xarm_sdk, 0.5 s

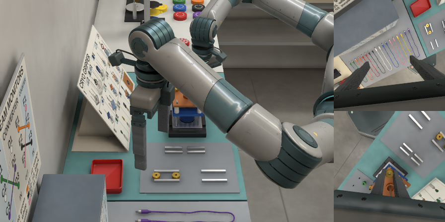R 518 -57 931, -1 0 -100, 60 80 0, 23. L 451 560 1212, 0 0 -100, 0 -100 0, 128. Base. Camera 105 1450 1979, 27 -77 -58, -94 -34 1
right.set_servo_cartesian([518.2, -56.6, 930.6, -179.8, -0.3, 143.1])
right.set_gripper_position(153)
left.set_servo_cartesian([451.4, 560.3, 1211.5, 179.9, 0.1, 0.1])
left.set_gripper_position(850)
base.move(0.0, 0.0, 0.0)

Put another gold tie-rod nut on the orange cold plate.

right.set_servo_cartesian([518.6, -56.6, 928.8, -179.8, 0.3, 79.6])
right.set_gripper_position(88)
left.set_servo_cartesian([451.6, 560.2, 1211.6, 180.0, 0.1, 0.1])
base.move(0.0, -0.1, 0.0)
